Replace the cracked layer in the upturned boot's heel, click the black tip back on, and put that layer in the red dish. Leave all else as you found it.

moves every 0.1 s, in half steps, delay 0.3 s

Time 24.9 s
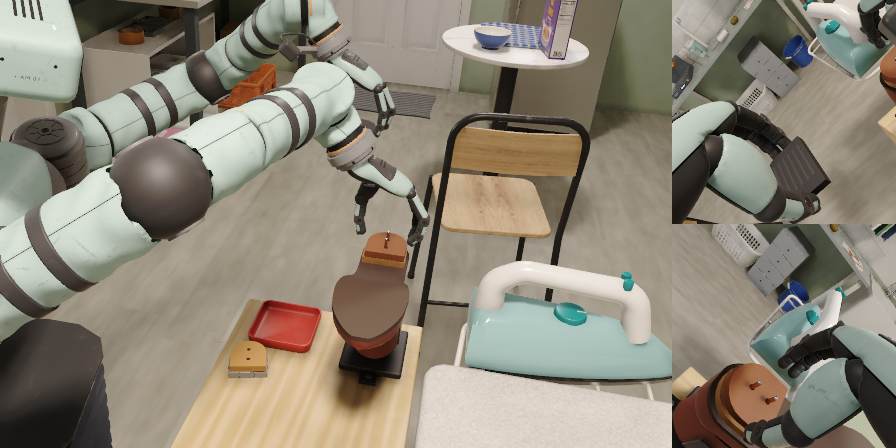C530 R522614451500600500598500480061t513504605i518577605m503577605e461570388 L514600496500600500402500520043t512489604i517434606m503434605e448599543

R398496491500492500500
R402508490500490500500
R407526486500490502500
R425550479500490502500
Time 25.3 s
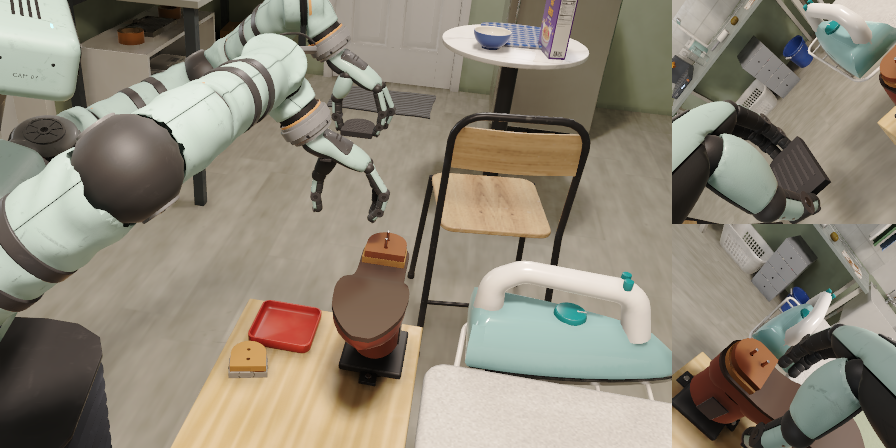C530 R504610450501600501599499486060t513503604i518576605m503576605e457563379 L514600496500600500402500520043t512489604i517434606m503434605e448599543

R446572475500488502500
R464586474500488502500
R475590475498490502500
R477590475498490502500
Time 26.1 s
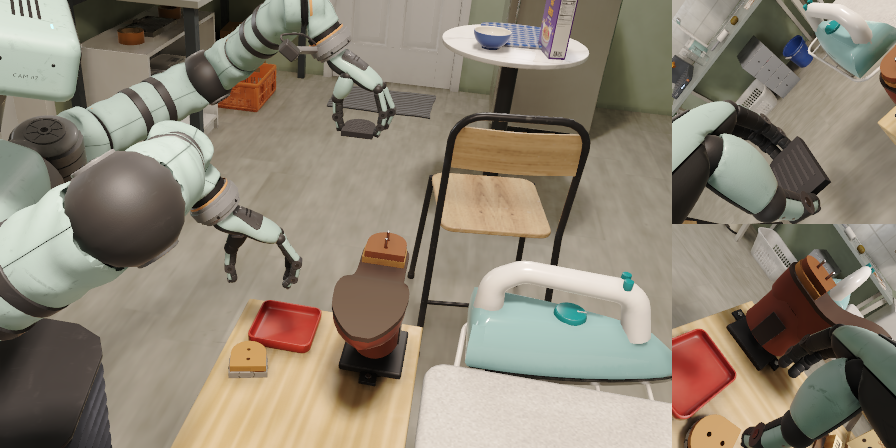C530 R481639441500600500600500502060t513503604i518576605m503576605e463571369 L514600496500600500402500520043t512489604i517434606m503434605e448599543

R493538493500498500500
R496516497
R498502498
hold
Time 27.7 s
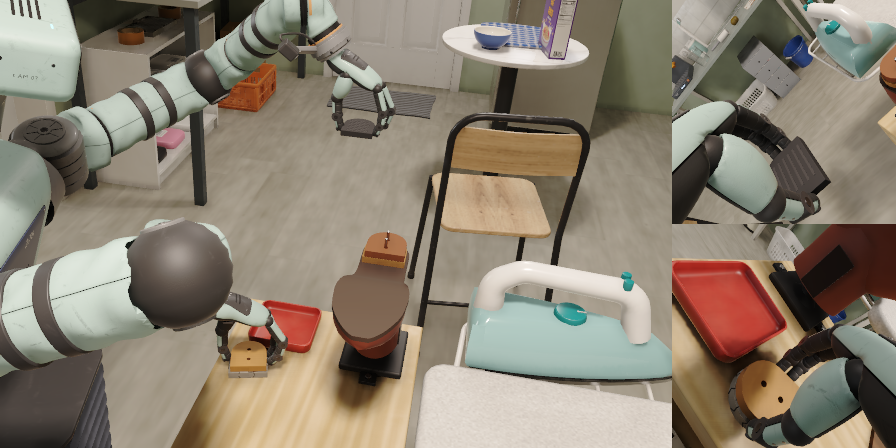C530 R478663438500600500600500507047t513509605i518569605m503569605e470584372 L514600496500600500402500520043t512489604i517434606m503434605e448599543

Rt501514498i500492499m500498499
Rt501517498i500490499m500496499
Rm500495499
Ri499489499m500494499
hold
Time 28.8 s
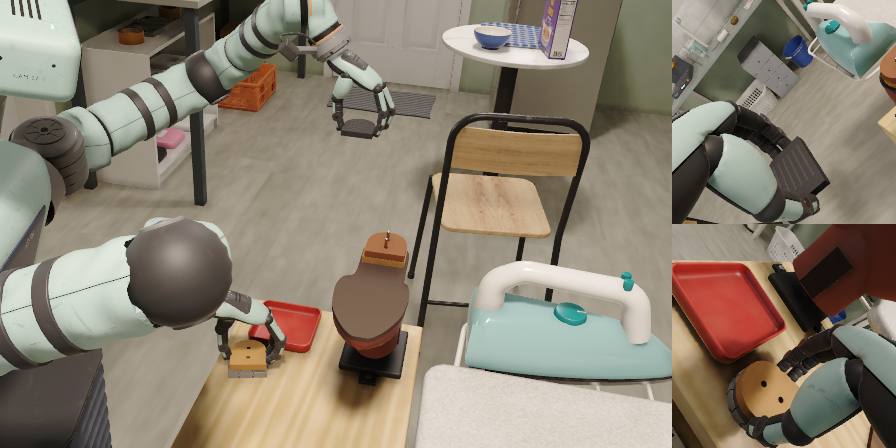C530 R478661438500600500600500507045t513510604i517568605m503568605e469581371 L514600496500600500402500520043t512489604i517434606m503433605e448599543

R517396520500510500500
R517396522500510500500
R519396524500510500500
R523398523500510500500
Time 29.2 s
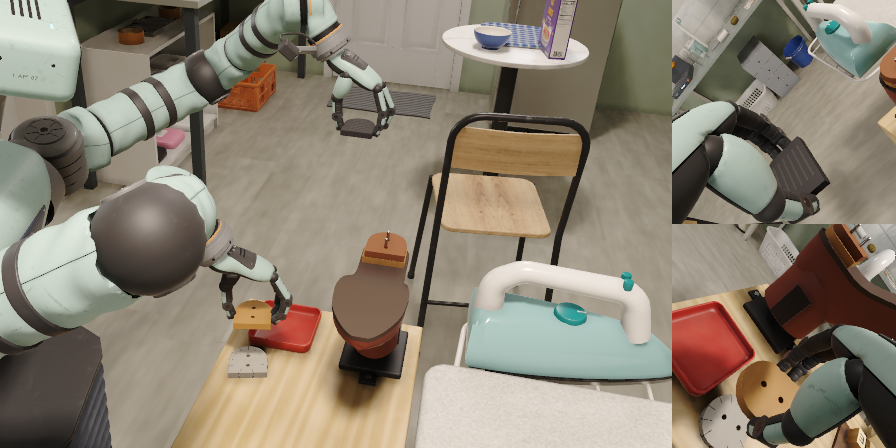C530 R481641441500600500600500502045t513510604i517568605m503568605e463570370 L514600496500600500402500520043t512489604i517434606m503433605e448599543

R533404520500510500500 Lt502482497i500511498
R555422517500512500500
R578442514500512498500
R594466510500510498500
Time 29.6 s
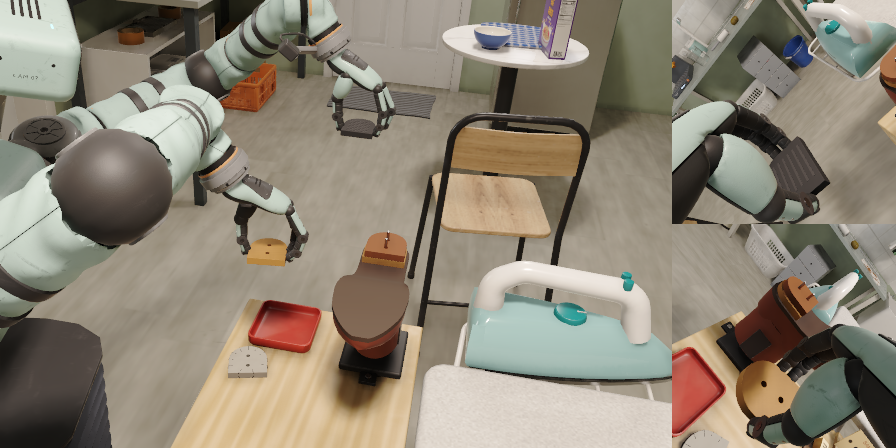C530 R486619446499600500600501494045t513510604i517568605m503568605e456562374 L514600496500600500402500520043t512489604i517434606m503433605e448599543

R601486505502510498500
R601498503502510498500
R595502502500508498500
R571516501499506496500
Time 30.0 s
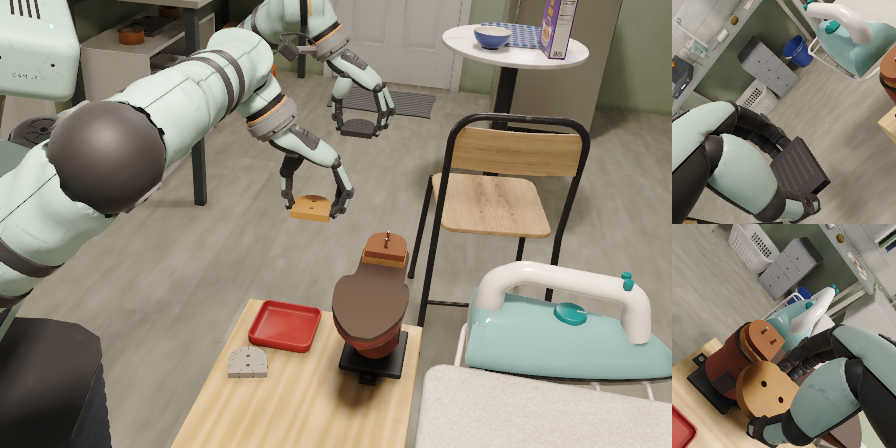C530 R504608450498600500599502486045t513510604i517568605m503568605e457564383 L514600496500600500402500520043t512489604i517434605m503434605e448599543

R542530499
R520536497
R506532497t500516498i500489499
R499518496
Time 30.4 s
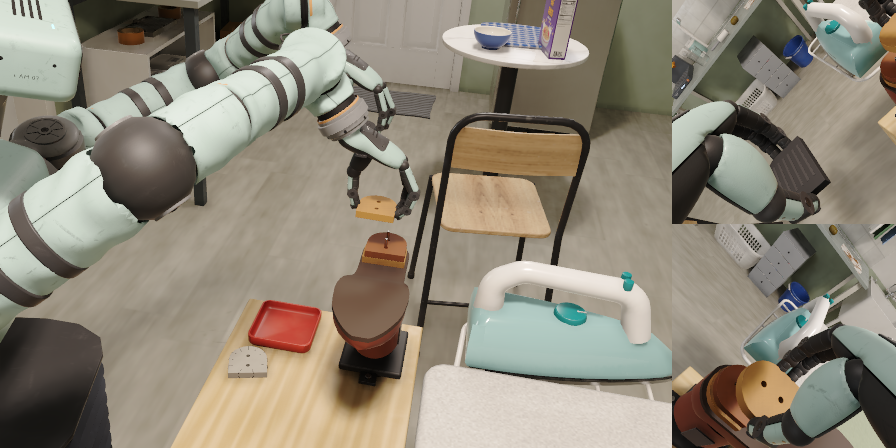C530 R522611451499600500598501480045t513510604i517568605m503568605e461571390 L514600496500600500402500520043t512489604i517434605m503434605e448599543

hold
hold
hold
hold
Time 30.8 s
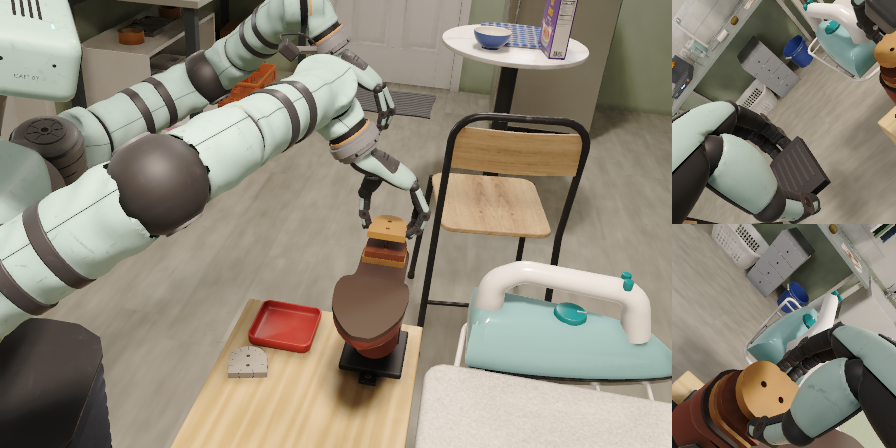C530 R524616451500600500598500480045t512510604i518568605m503568605e462573390 L514600496500600500402500520043t512489604i517434605m503434605e448599543

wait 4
R496498499502502500500
R496502499
R498504498502502500500
R498506498
R496508499
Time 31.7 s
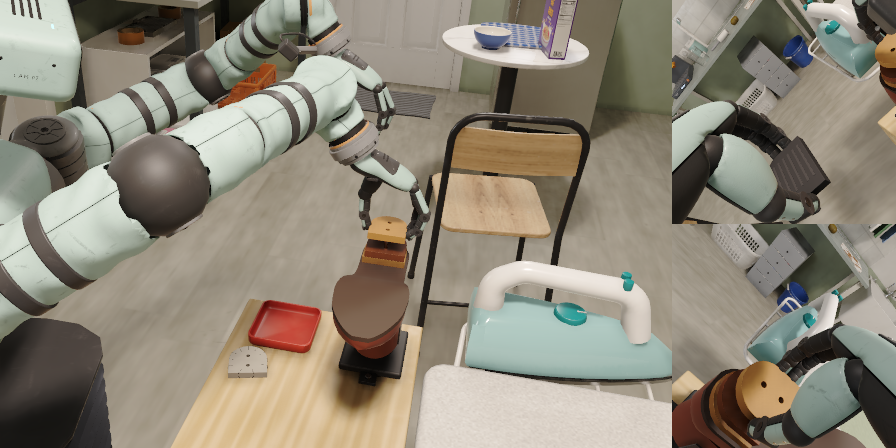C530 R524617451500600501598500479045t512510604i518568605m503568605e463573390 L514600496500600500402500520043t512489604i517434605m503434605e448599543

R496508497
R498506496
R498506498
R498506498
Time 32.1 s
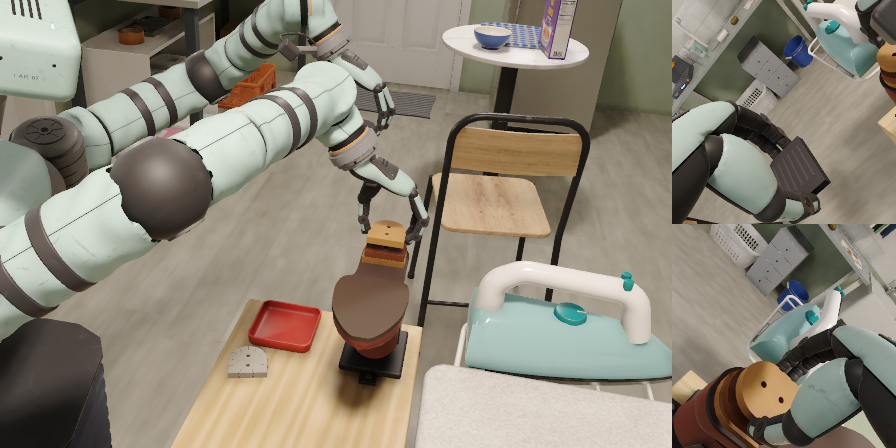C530 R524619451500600501598500479045t512510604i518568605m503568605e463574389 L514600496500600500402500520043t512489604i517434605m503434605e448599543

R498504496
hold
hold
hold
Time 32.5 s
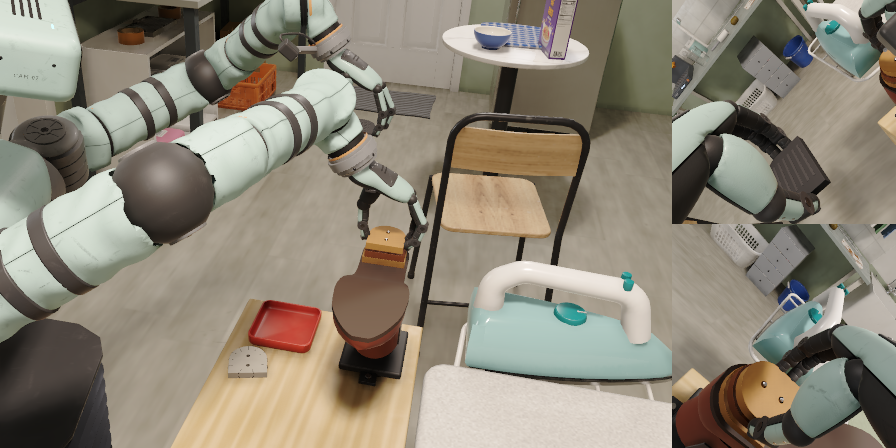C530 R524621451500600501598500479045t512510604i518568605m503568605e464574389 L514600496500600500402500520043t512489604i517434605m503434605e448599543

R498500498t501508500i500495500m500497500
Rt499500500i500499500m500499500
Rt500499500i500501500m500501500
R498496498t500499500i500502500m500502500
R498480498t500499500i500502500m500503500
R494462497t500498500i500503500m500503500
R475448495500498498500t500494500i500506500m500506500e491484495
R451444494500496500500t501497500i500503500m500502500
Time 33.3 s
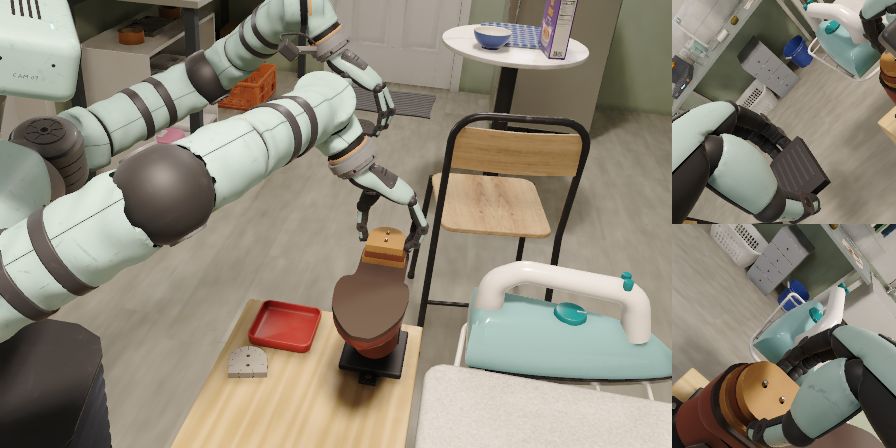C530 R524621451500600501598501479049t512508605i518570606m503570605e463574389 L514600496500600500402500520043t512489604i517434605m503434605e448599543

R427460493500494500500t501494500i500506500m500505500
R408482493498492500500 L497496494
R400494493498490500500t500497500 L501500480
R400500491498490500500 L507502461
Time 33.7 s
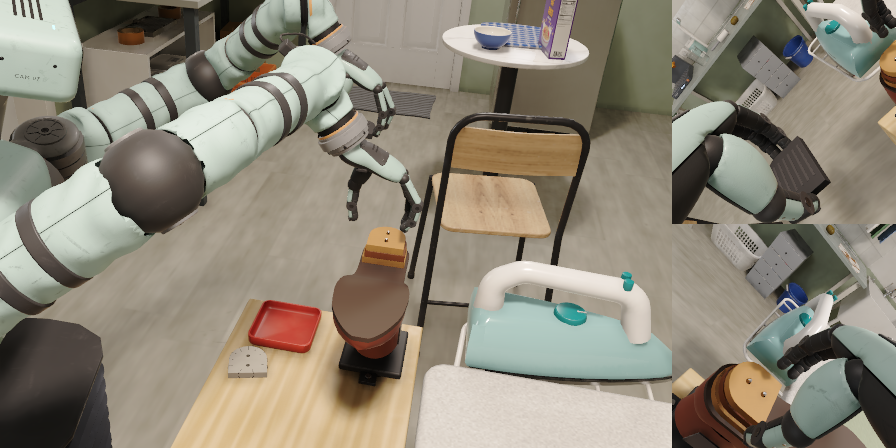C530 R517611451500600501598500481057t512504605i518574606m503575605e460567385 L514600496500600500402500520043t512489604i517434605m503434605e448599543

R405516486498490502500 L512506436
R415538483500490502500 L515508415
R437560478500488502500 L518510403
R457578475500488502500 L520512401
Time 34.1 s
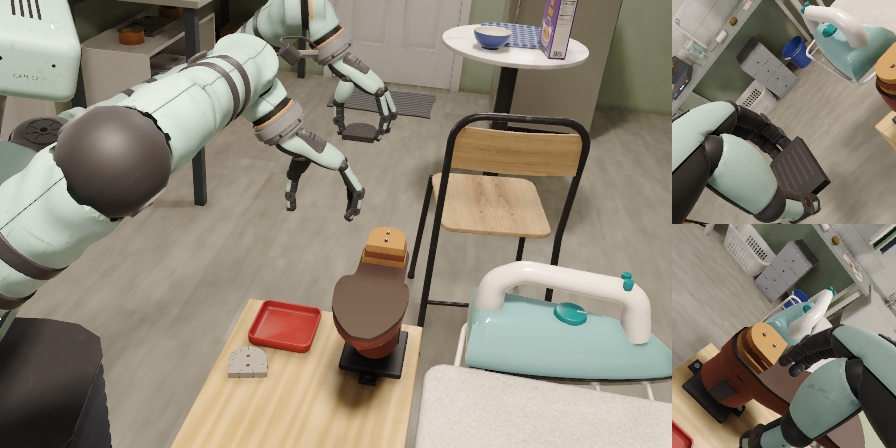C530 R496610449501600500599499488065t513500605i518578606m503578605e455561377 L516601490500600500402500520043t512489604i517434605m503434605e452598538

R471590476500490502500 L520512401e543504428
R477592477498490502500 L518512403e541508424
R479590476498490502500 L513518414
R479590476500490502500e535554488 L511524428
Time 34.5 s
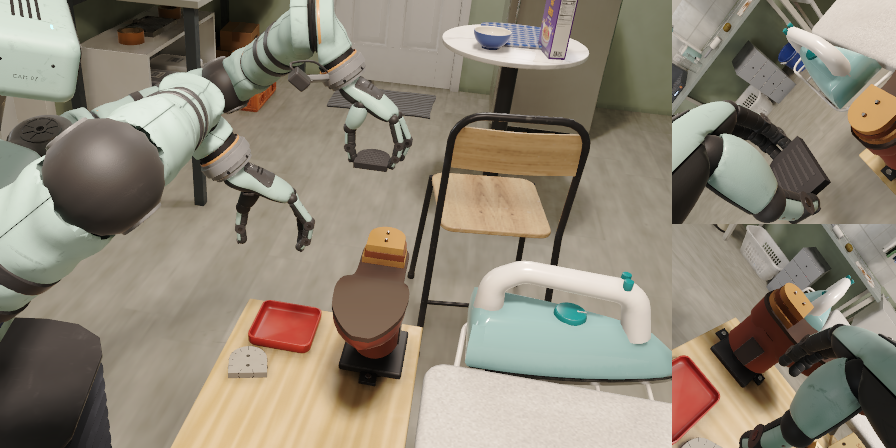C530 R484625445501600500600499497065t513500605i518578606m503578605e459565372 L520604470500600500402500520043t512489604i517434605m503434605e461598524

R481586478500490500500 L506530453
R484578482500492500500 L503536475
R489558489500494500500 L499534492
R493538495 L496528499
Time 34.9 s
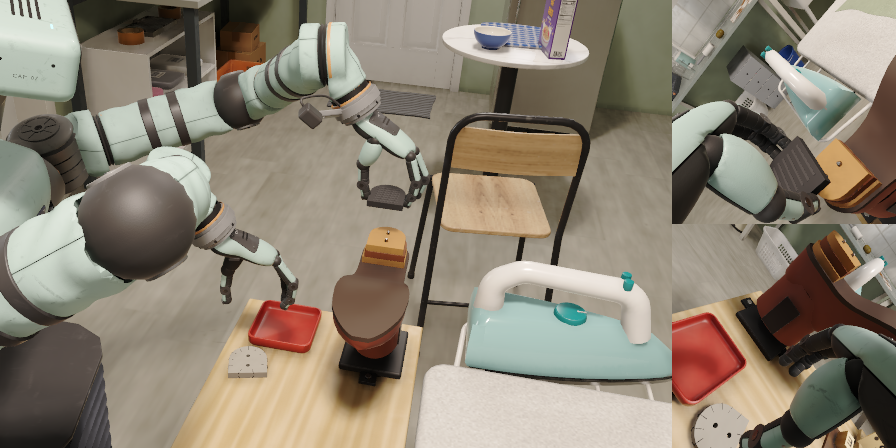C530 R480646440500600500600500505065t513500605i518578606m503578605e466575370 L524609452500600500402500520043t512489604i517434605m503434605e467600513

R496518499 L496514501
hold
hold
L498498498
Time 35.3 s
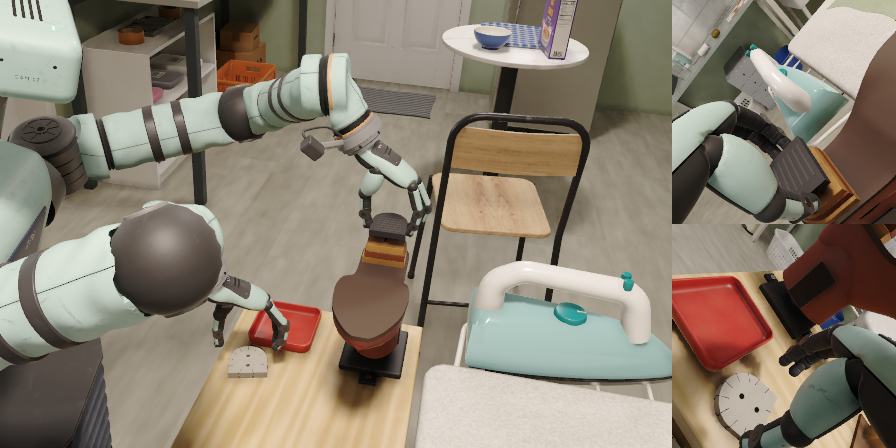C530 R478658437500600500600500508065t513500605i518578606m503578605e468580371 L524617450500600500402500520043t512489604i517434605m503434605e467604514

hold
hold
R500496500 L496496502
R500496502 L496496502
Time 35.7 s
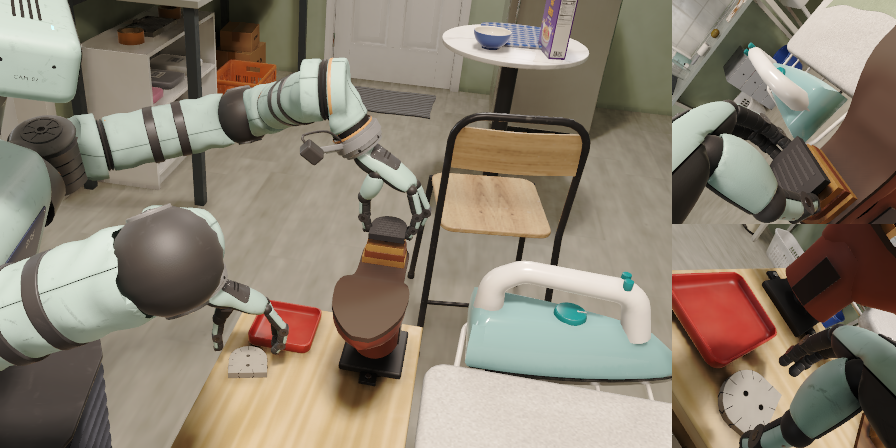C530 R478658437500600500600500508065t513500605i518578606m503578605e468580371 L524617450500600500402500520043t512489604i517434605m503434605e467604513

hold
hold
hold
L498500498
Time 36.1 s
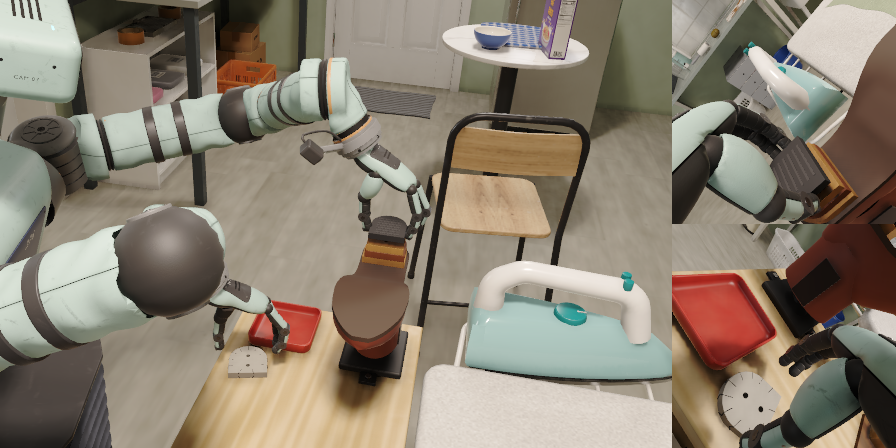C530 R478658438500600500600500508065t513500605i518578606m503578605e468580371 L524617450500600500402500520043t512489604i517434605m503434605e467604514

L498504498500498500500
L496504499
L496504499
L498504498
hold
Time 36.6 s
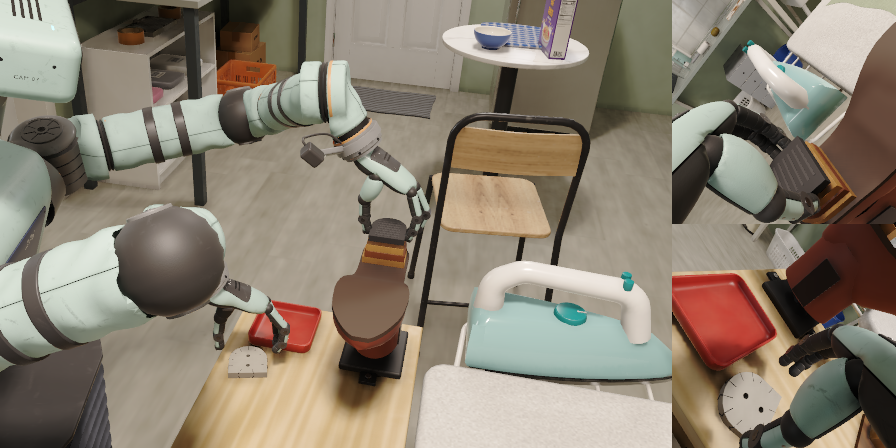C530 R478658438500600500600500508065t513500605i518578606m503578605e468580371 L524618450500600500402500519043t512489604i517434605m503434605e467604514

hold
Lt502486498i500508499m501505499
Lt501495500i500503500m500502500
L498500500t500501500i500499500m500499500
Lt500501500i500499500
Lt500501500i500498500m500498500
Lt500502500i500498500m500497500
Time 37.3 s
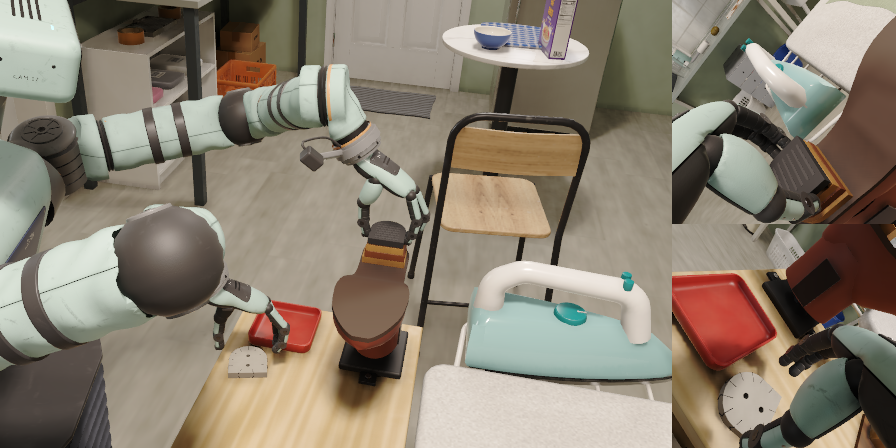C530 R478658438500600500600500508065t513500605i518578606m503578605e468580371 L524619450500600500402500519044t513490604i518434605m503433605e467605514

Lt500505500i500494500m500494500
Lt500504500
Lt500502500m500497500
hold
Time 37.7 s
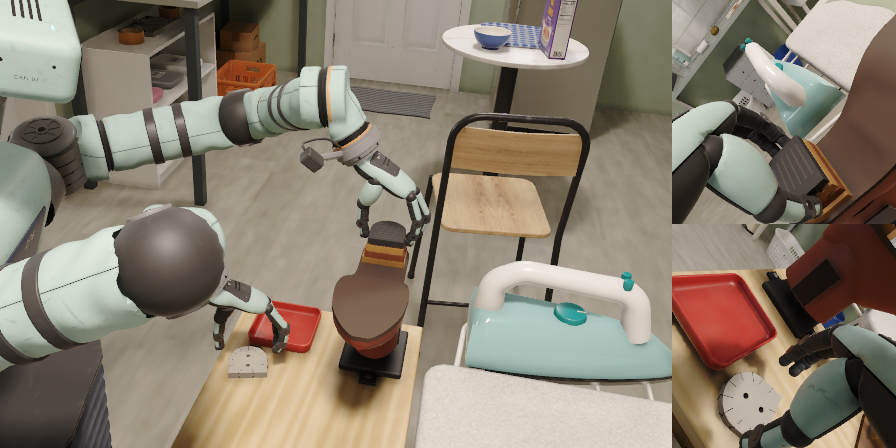C530 R478658438500600500600500508065t513500605i518578606m503578605e468580371 L524619450500600500402500519049t513492604i518431605m503430605e467605514

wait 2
L498494498
L498486498
L496480499
L494478501
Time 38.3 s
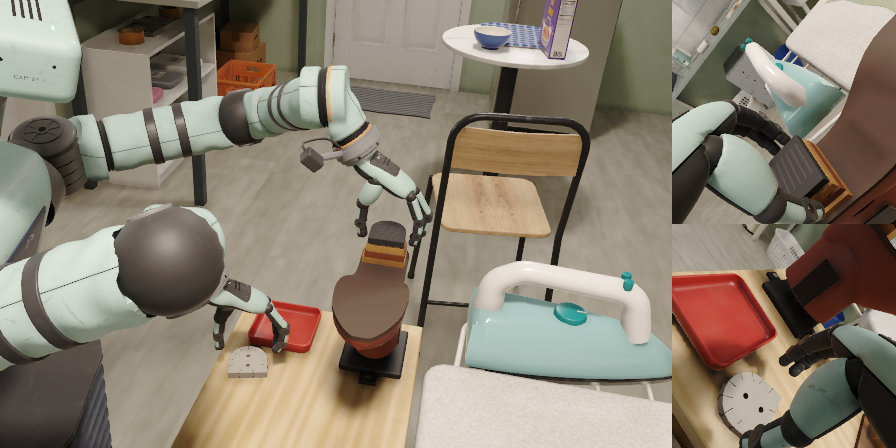C530 R478658438500600500600500508065t513500605i518578606m503578605e468580371 L524619450500600500402500519056t512495604i518426605m503427605e467605514

L488480503
L471486508
L457494511
L461500511
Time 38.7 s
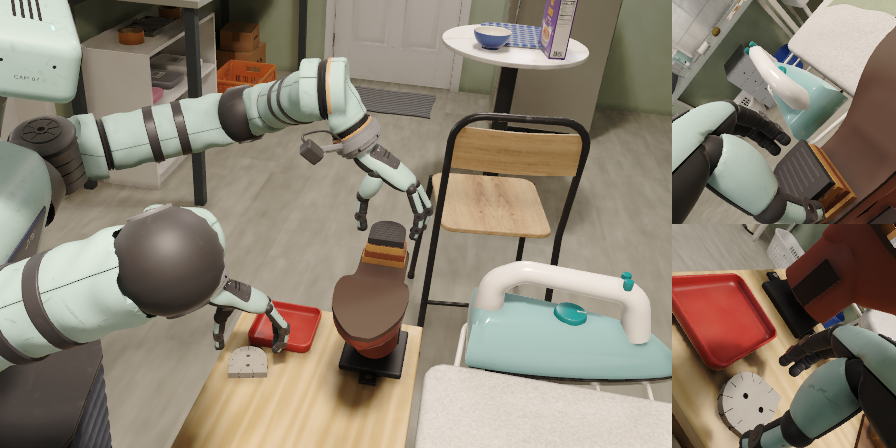C530 R478658438500600500600500508065t513500605i518578606m503578605e468580371 L524616450500600500402500519056t512495604i518426605m503427605e467603514

L475504507500500502500
L486510502
L494514501
L498518500
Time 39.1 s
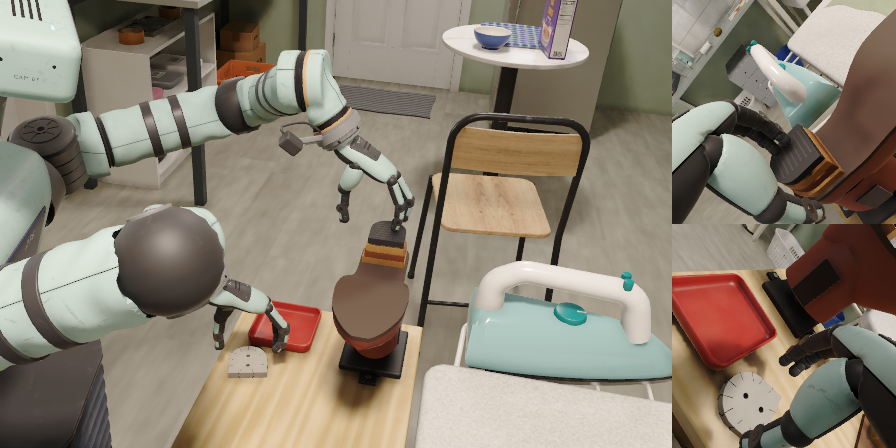C530 R478658438500600500600500508065t513500605i518578606m503578605e468580371 L516615453500600500402500519056t512495604i518426605m503427605e465602519

L500524500i500501500
L500524498
hold
Li500503501m500503502
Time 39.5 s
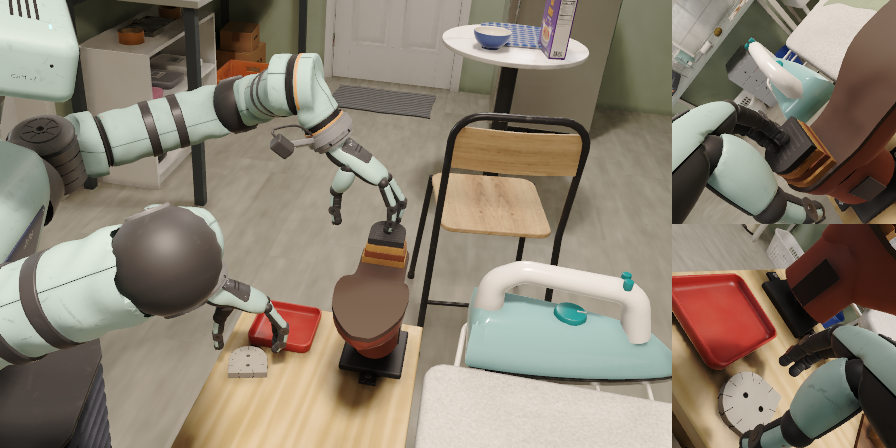C530 R478658438501600500600499508065t513500605i518578606m503578605e468580371 L515617453502600500402502519058t512495604i518425605m503425604e464603521

hold
L502520500m501503502
L500512500
L500504500i500503500
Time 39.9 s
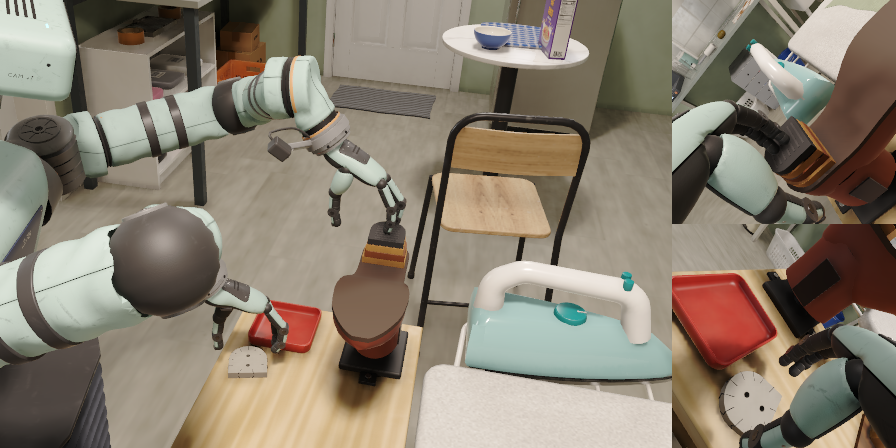C530 R478658438500600500600500508065t513500605i518578606m503578605e469581371 L515617453503600499402503519057t512495604i517426605m503425605e464603521

L500494498i500503500
L503488496m500502502
L521488491i500499500
L537490487m500499500
L535498488500502500500i500498500m500498499
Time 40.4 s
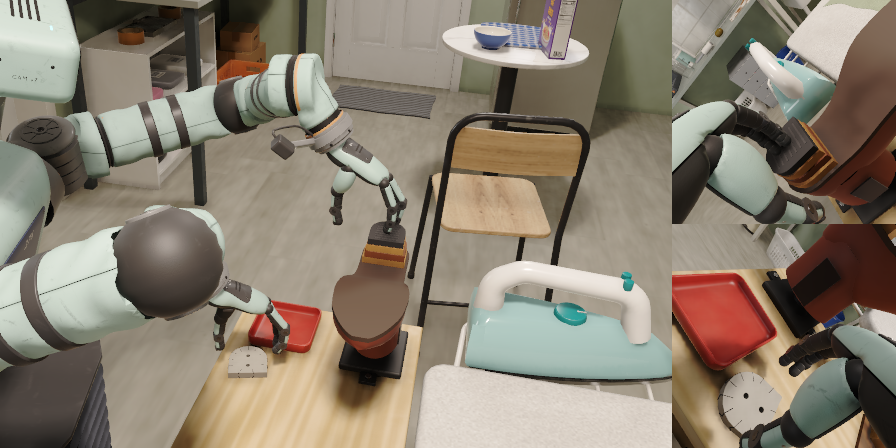C530 R478659438500600500600500508065t513500605i518578606m503578605e468580371 L516616453501600500402501519055t512495604i518428606m504428606e465602520

L523504491
L510512497m500499499e507522489
L500516500t500497500i500502500m500503499
L496512501t500495500i500504500m500505500
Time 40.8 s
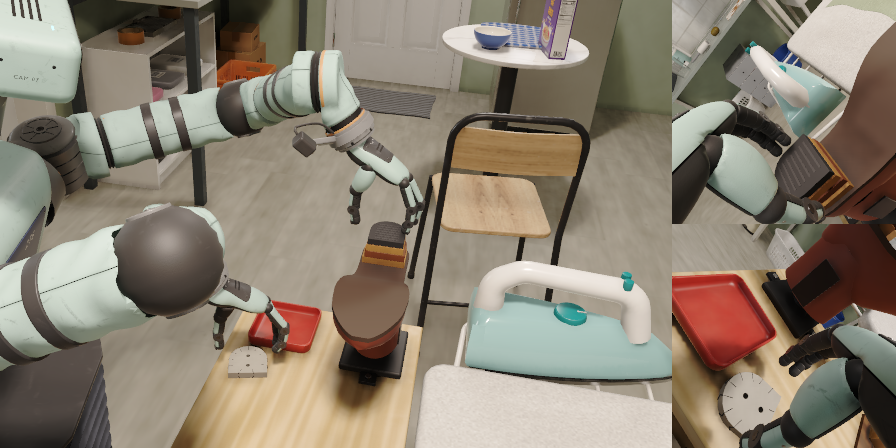C530 R478658438500600500600500508065t513500605i518578606m503578605e468580371 L523616451499600500402499520056t512495604i518427606m504427606e467602514

L496506499t500495500i500504500m500505500
L498500498t500495500i500504500m500505500
Lt500495500i500505500m500505500
Lt501500500m499500500
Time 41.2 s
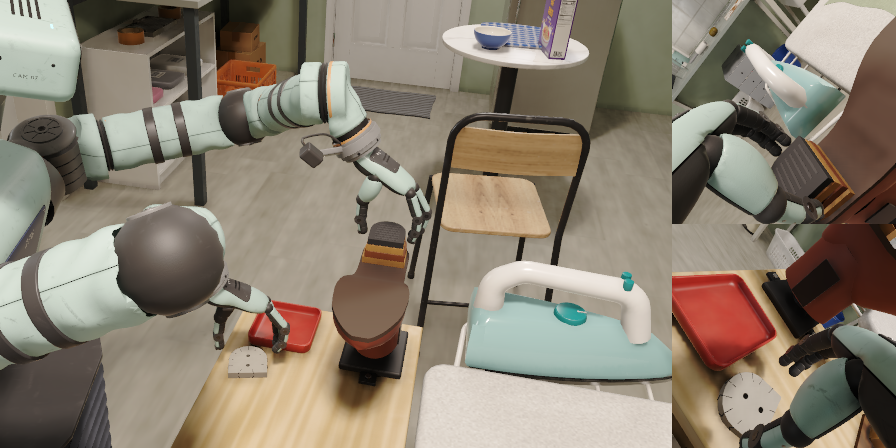C530 R478658438500600500600500508065t513500605i518578606m503578605e468580371 L524619451500600500402500520050t513492604i518429606m504430605e467605514

Lt500497500i500502500m500501500
Lt501488499i500506499m500504499
Lt501480497i500512498m500507498
Lt501478496i500514498m500508498
L498494498t501477495i499515497m500509498
Lm500509498
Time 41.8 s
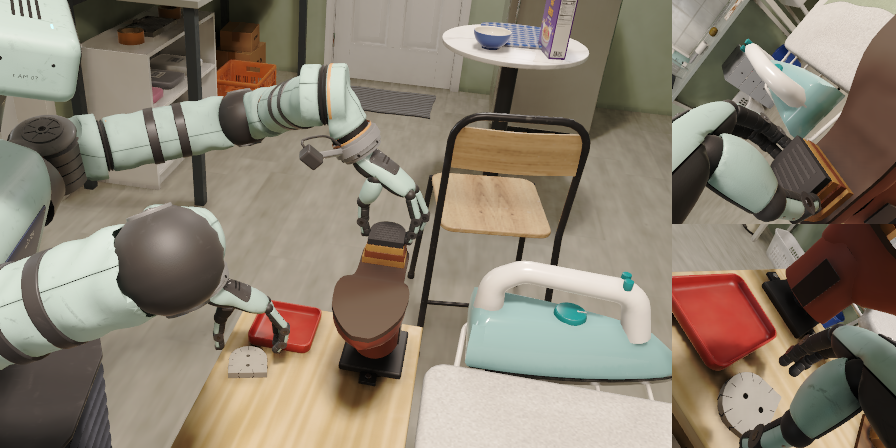C530 R478658438500600500600500508065t513500605i518578606m503578605e468580371 L524619450500600500402500520043t513488604i518433605m503433605e467605514

L498492500
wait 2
R496514499t500502500i500499500m500498500 L496494501t501483497i500511499m500506499
R496530497m500499500 L496496501t500494500i500504500m500502500
R498532496502498502500t500508500i500496500m500497500 Lt500501500i500499500m500499500
R498526498t500504500m500496500 L498490498t500501500
R498516498t500504500i500497500m500495500 L498474498t500502500i500499500m500498500
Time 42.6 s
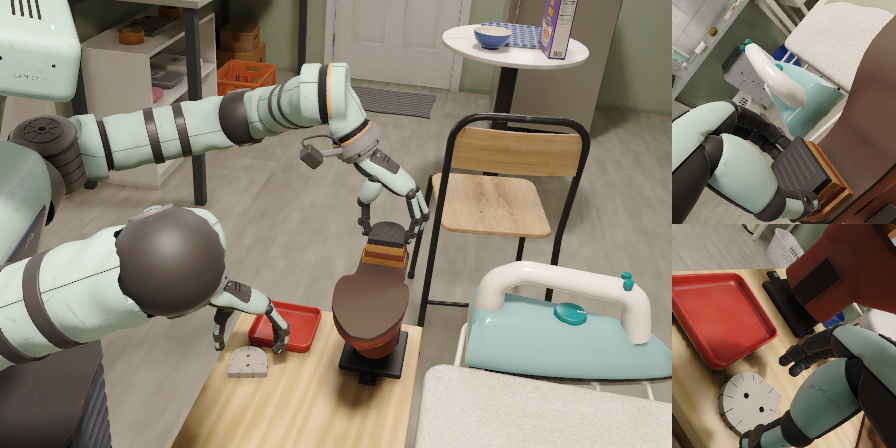C530 R478661437500600500600500508063t513501605i518578606m503577605e469582372 L524619450500600500402500520043t513488604i517433605m503433605e467605514

R496506499t500504500i500496500m500495500 L497458504m500499500
Rm500495500 L491444525t500504500i500496500m500496500
Rt500504500i500496500m500495500 L486438550t500508500i500491500m500491500
Rt500501500i500501500m500499500 L482450577t500513500i500486500m500486500
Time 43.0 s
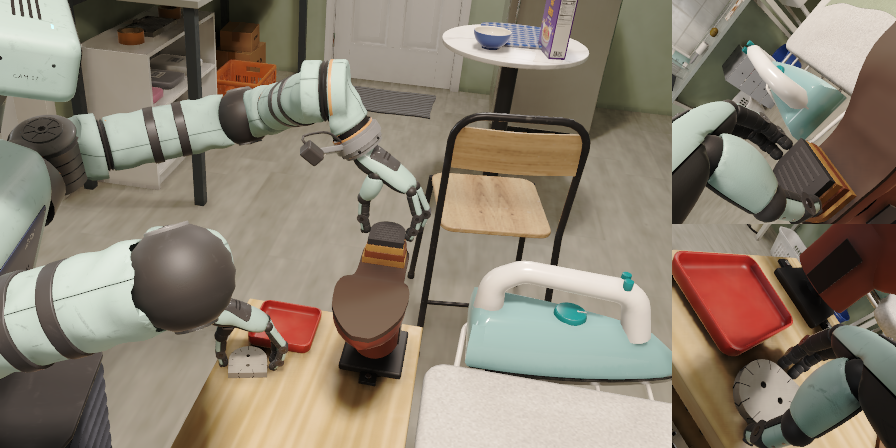C530 R478666437500600501600500509054t513506605i518574606m503573605e471585372 L524615451500600500402500520047t513491605i517432605m503431605e467602514

Rt500507500i500497500m500498500 L478464594t500516499i500485499m500483500
Rt500513499i500493500m500497500 L476472596t500512498
Rt500515498i500491499m501495499 L479474589i500494499
L484480567
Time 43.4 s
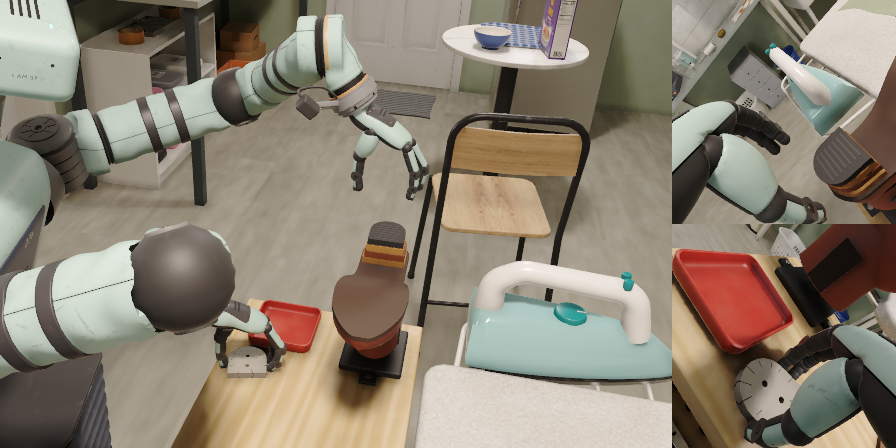C530 R478666437500600501600500509052t513507605i518572606m503572605e471585372 L521604464500600500402500520069t513502605i518420606m503420606e461597524

Rt501515498i500490499m501493499 L489486542
R500498498 L494490519
L496494502
hold
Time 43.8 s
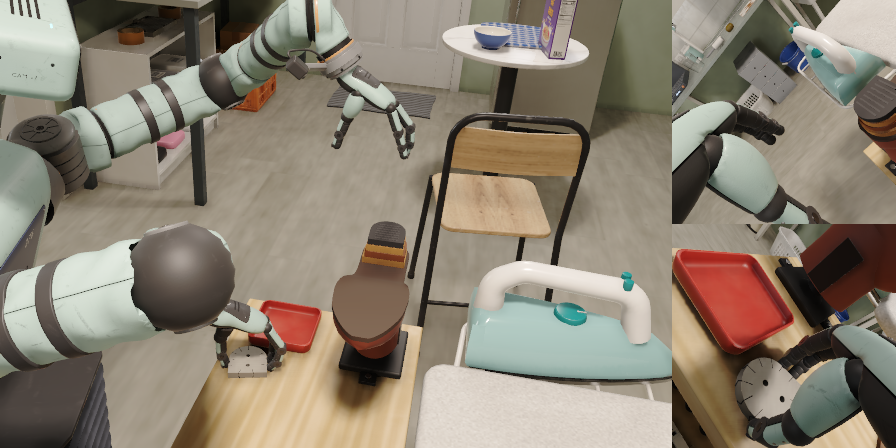C530 R478666437500600500600500509049t513509604i518571605m504571605e471585372 L517600481500600500402500520081t513510603i518411604m503411606e455597534

hold
hold
hold
hold
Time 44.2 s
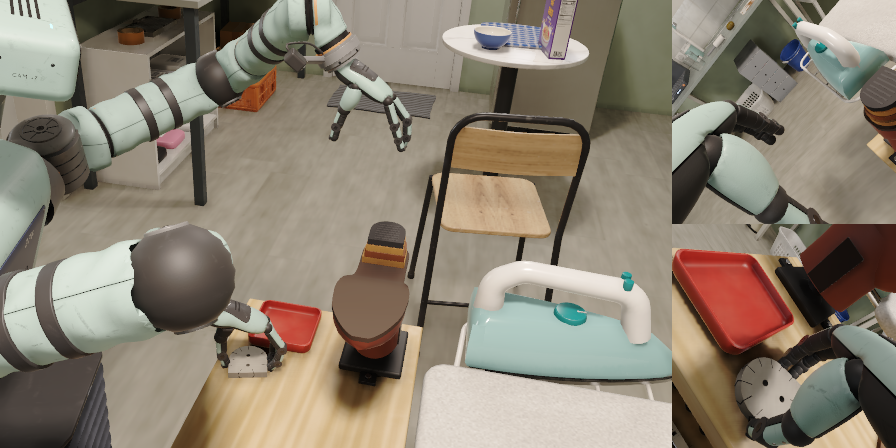C530 R478666437500600500600500509049t513509604i518571605m504571605e471585372 L517599483500600500402500520081t513511603i518411604m503411606e455596534

hold
L498496496
Le509512493
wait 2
R498480498
R498460502
R511452521500490500500
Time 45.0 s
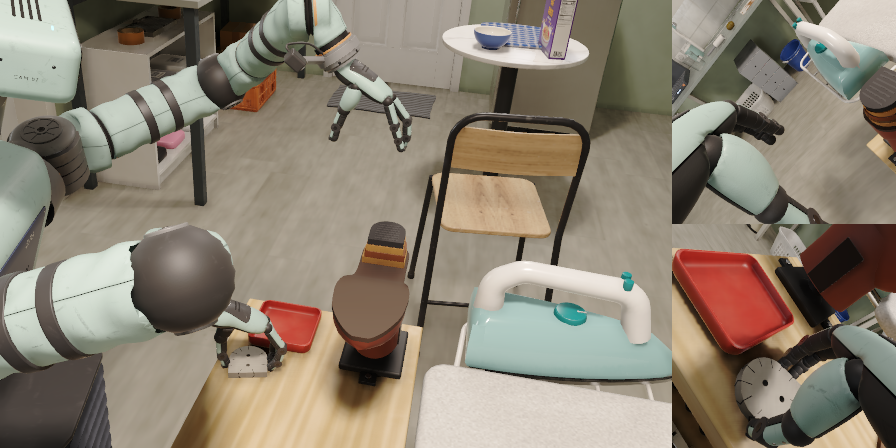C530 R478666437500600500600500509049t513509604i518571605m504571605e471585372 L517599482500600500402500520081t513511603i518411604m503411606e455597534

R523456539500480500500
R528472549500472498500
R531490551500466498500
R528498545500464500500
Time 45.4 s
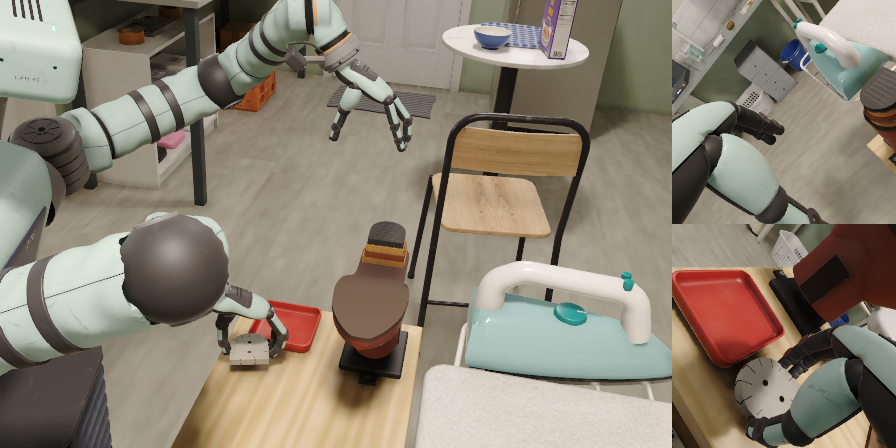C530 R480659441499600500599500514049t513509604i518571605m504571605e469581371 L517599482500600500402500520081t513511603i518411604m503411606e455597534

R521498538502464500500
R518498532502466500500
R515498526502468500500t502515498m499494499
R510506517502478498500
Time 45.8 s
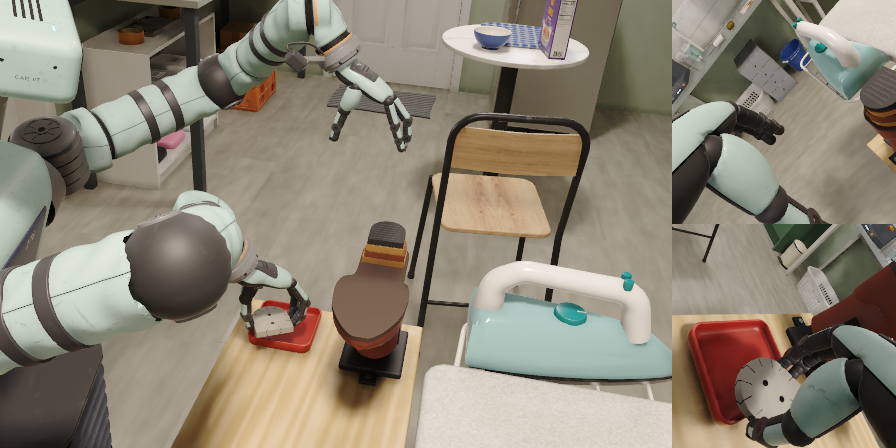C530 R486657451500600499592501538049t513509604i518571605m504571605e470584373 L517599483500600500402500520081t513511603i518411604m503411606e455597534

R505514509502488498500
R501510504500494500500
hold
hold
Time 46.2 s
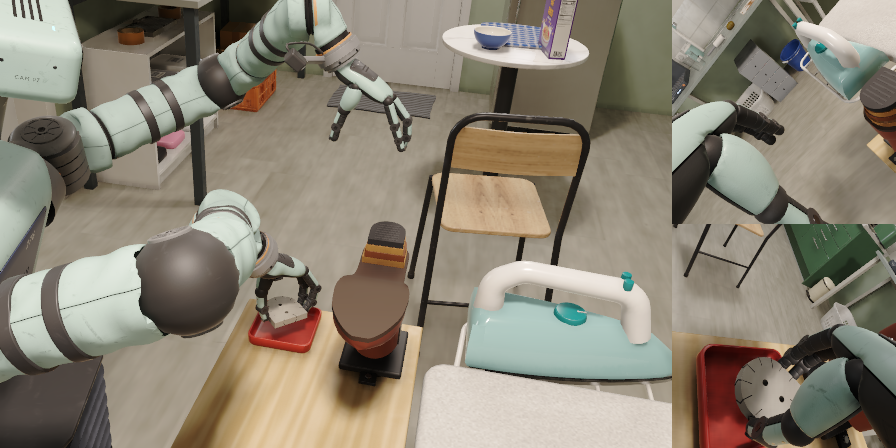C530 R490658457500600500583500556049t514509604i518571605m503571605e472588373 L517599482500600500402500520081t513511603i518411604m503411606e455597534

hold
R498498498
hold
R498498496
hold
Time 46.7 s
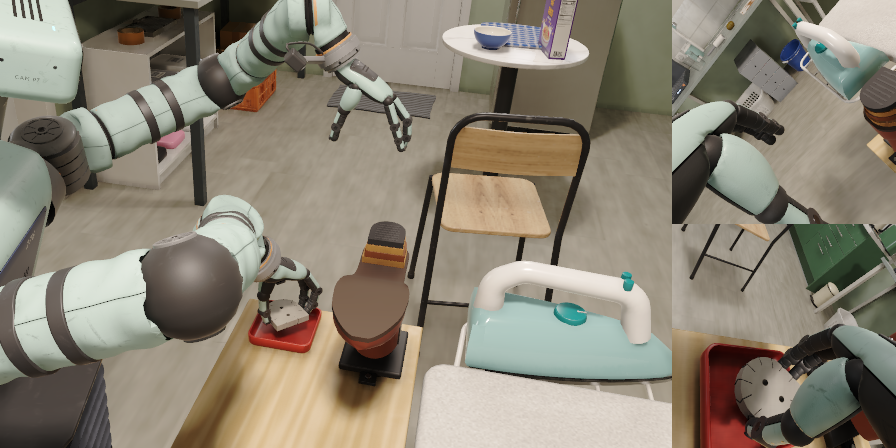C530 R490659457500600500582500557049t514509604i518571605m503571605e472588373 L517599482500600500402500520081t513511603i518411604m503411606e455597534

hold
Rt500515499m501494500
hold
R498500498
R498510500
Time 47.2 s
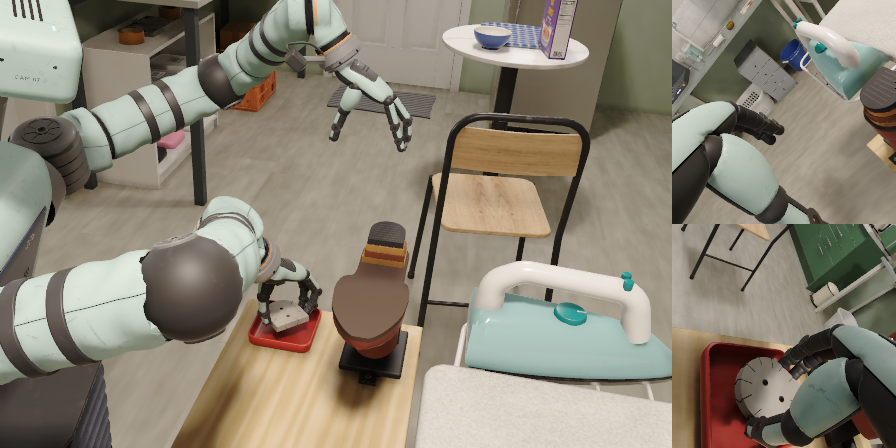C530 R490659457500600500582500557049t514509604i518571605m503571605e472588373 L517599482500600500402500520081t513511603i518411604m503411606e455597534

R498520500
R498522500502500500500
R498520498
R498512498
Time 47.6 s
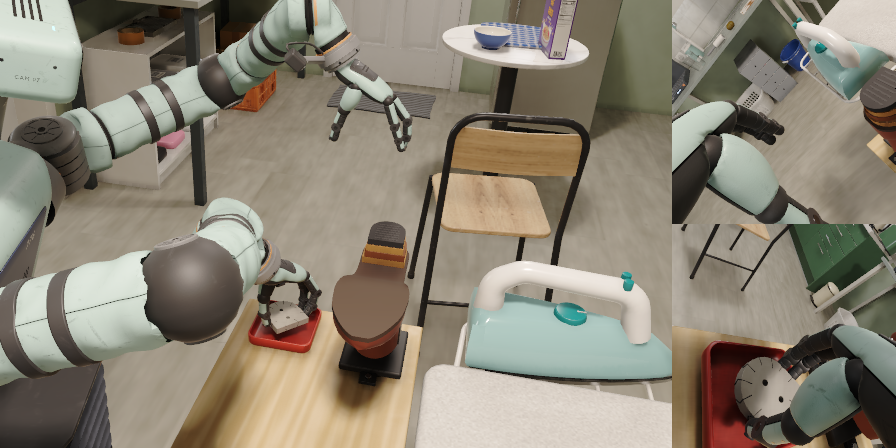C530 R490661457500600500582500557049t514509605i518571605m504571605e473590374 L517599482500600500402500520081t513511603i518411604m503411606e455597534

Rt499516498m500494499
hold
hold
Rt500512499i499493500m500495500
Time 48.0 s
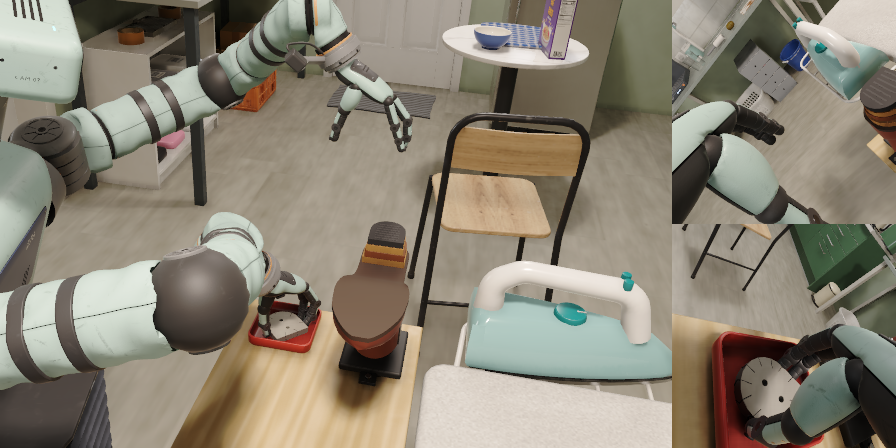C530 R490665457500600500582500557049t514509605i518571605m504571605e473592374 L517599482500600500402500520081t513511603i518411604m503411606e455597534

R500500498t500504500i500498500m500498500
Rt500499500i500501500m500501500
R498496498t500499500i500501500m500502500
R498482498t500499500i500502500m500502500
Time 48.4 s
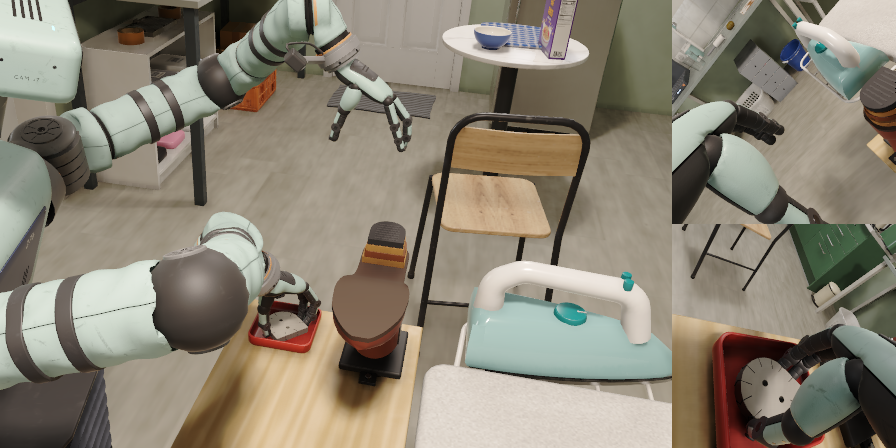C530 R490665457500600501582500557050t513508605i518571605m503571605e473592374 L517599482500600500402500520081t513511603i518411604m503411606e455597534

R498462498t500498500i500502500m500503500
R490438499t500496500i500504500m500504500
R480420501t500496500
R470412504t500492500i500508500m500507500
R466412504t500488499i500511499m500512500
